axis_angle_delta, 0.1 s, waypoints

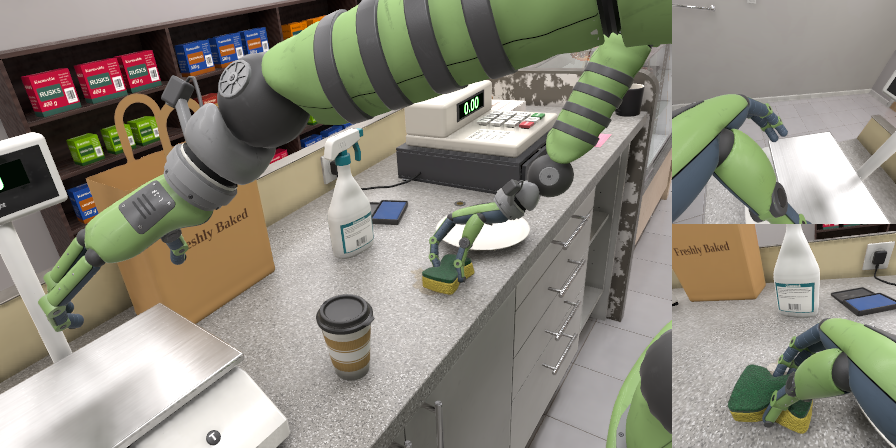R 512 43 21, 3 60 -80, 100 2 5, 37, tips 17 14 146, 24 67 144, 6 67 145. L 502 609 301, 60 5 -80, 8 -100 0, 106, tips 15 19 143, 23 -102 144, 6 -101 144. Camera 6 723 558, 70 -57 -44, -67 -73 -13

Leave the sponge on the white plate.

right position: 4.6 -0.1 -0.2; rotation: -0.11 0.36 -0.93 0.6; gripper: 2.2; thumb: -0.2 0.6 0.0; index: -0.1 -0.4 -0.1; middle: 0.0 -0.4 -0.1
left position: 0.1 0.0 0.0; rotation: 0.14 -0.96 -0.25 0.4; thumb: 0.0 0.0 0.0; index: 0.0 0.0 0.0; middle: 0.0 0.0 0.0
